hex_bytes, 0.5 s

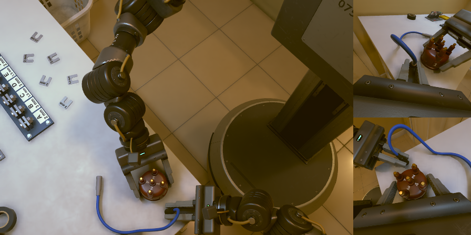R -59 903 173, 28 71 -65, -92 0 -39, 80. L -16 909 109, -90 43 3, 6 4 100, 16. Camera 929, 0 93 36, 100 0 0

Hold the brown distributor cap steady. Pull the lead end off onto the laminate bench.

8008008008008008003D5800800800800800800B86
